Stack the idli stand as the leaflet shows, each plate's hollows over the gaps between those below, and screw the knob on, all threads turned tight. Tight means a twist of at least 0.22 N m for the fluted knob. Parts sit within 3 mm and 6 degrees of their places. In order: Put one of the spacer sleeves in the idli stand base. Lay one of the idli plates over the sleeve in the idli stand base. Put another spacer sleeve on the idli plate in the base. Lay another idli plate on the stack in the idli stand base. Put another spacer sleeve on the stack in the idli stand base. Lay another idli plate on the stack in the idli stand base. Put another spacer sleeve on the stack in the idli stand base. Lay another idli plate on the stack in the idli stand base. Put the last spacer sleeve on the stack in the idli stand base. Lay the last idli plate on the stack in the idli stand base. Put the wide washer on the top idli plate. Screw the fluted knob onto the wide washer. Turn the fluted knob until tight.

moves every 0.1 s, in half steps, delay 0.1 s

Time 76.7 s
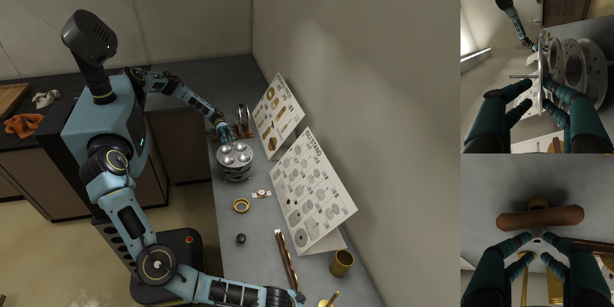C544 R549730312544588517464500593016t519484631i519517631m481513630r481487630e454653316 L495707485533502406500600502015t519516631i519485631m481484631r481515631e420654539

R497496500t500511496i500483493m500487494r500513494e504490499 L495500504t500499500
R496480501i500483493m500490496r500510496e497484490 L492500519
R497458502 L487500538
R492436516500496500500 L484496557503502498500
R486424534500492500500m500494497 L482486563506506495500
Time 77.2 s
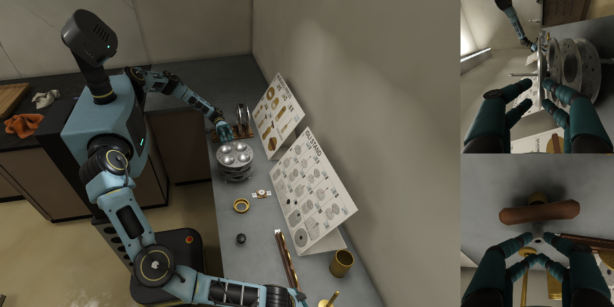C544 R548727312544588517464500593013t519486630i519516631m481506628r481494628e454651314 L494707489533502406500600502014t519515631i519485631m481484631r481516631e420654539

R476416560501488502500 L489468557515516490500
R468414582502484503500 L499450544522524485500
R464412596502482503500 L508438532529528482500
R462414602504480505500 L511434527531530481500
R462414602504480505500 L512434524531530481500
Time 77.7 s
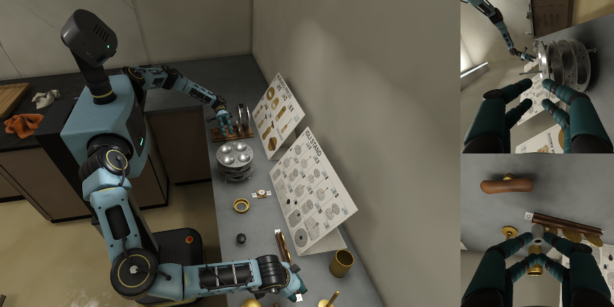C544 R543709327541589521456500590013t519486630i519516631m481506628r481494628e447642306 L493699499521513403510598516014t519515631i519485631m481484631r481516631e420648542

R463414604505478503500 L512434524531532481500
R461416605504478502500 L512438524531532481500
R462422610504476502500 L512442524531532481500
R462428612504476502500 L510450525529530479500
R463434617504474502500 L510456525531530478500
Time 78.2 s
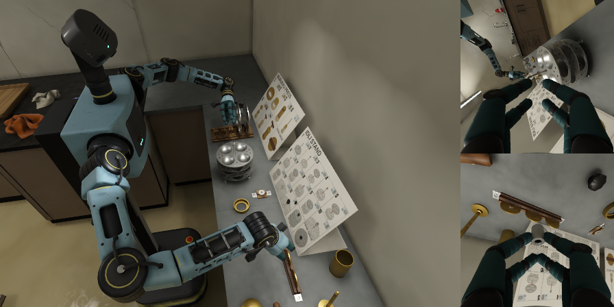C544 R535692350536589528442497582013t519486630i519516631m481506628r481494628e445636303 L496687505502534406529590533014t519515631i519485631m481484631r481516631e424640544

R462442620503474500500 L511464527531530478500
R462450625503472500500e536516523 L511470527531530478500
R460458626503470500500 L512478528529530479500
R461464628503470498500 L512482528529530479500
R463470630503470498500 L511486530531530478500
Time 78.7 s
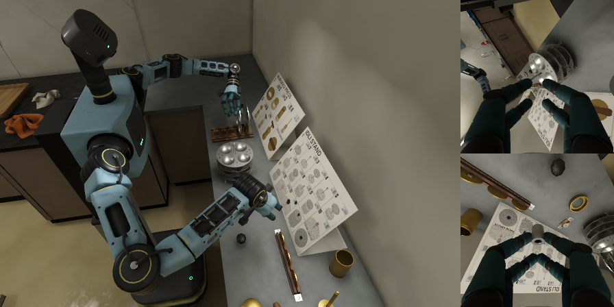C544 R527681376529589536427496569013t519486630i519516631m481506628r481494628e451638307 L498681511489555417551574543014t519515631i519485631m481484631r481516631e430634542

R463476630503470498500 L510490528531530478500
R463480630503470498500 L508494529531528478500
R461482631502472496500 L511494530531528478500
R462484632502474496500 L511496530531528478500
R462486632500476497500 L511496532532530479500e515472493
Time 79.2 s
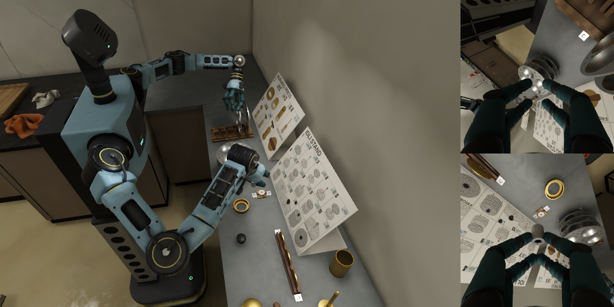C544 R520676404523588543414497551013t519486630i519516631m481506628r481494628e463645318 L501679518484574435572554544014t519515631i519485631m481484631r481516631e434630541

R464490631500476497500 L509498534532530479500e509476495
R461492631500478497500 L509496534532528479500
R461496631500480497500 L509496534532528479500
R461496631499482498500 L507498535535528480500
R461498631499484498500 L509498537535526480500
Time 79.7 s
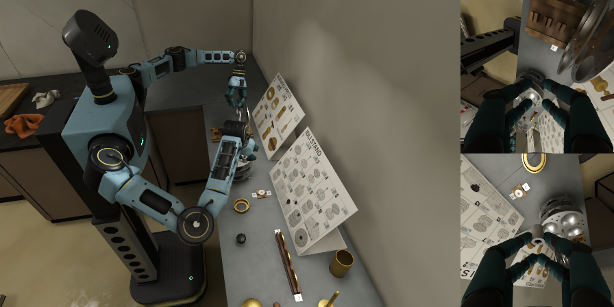C544 R512674433517588545407499537013t519486630i519516631m481506628r481494628e475649338 L504679526485589457587533537014t519515631i519485631m481484631r481516631e436625541

R461498631499484498500 L510502538536526481500
R461500628499484498500 L510500538536526481500
R463502624499484498500 L509502537536526481500
R468506605500488497500 L507502538535526480500
R474510582500490497500 L507506538533524481500
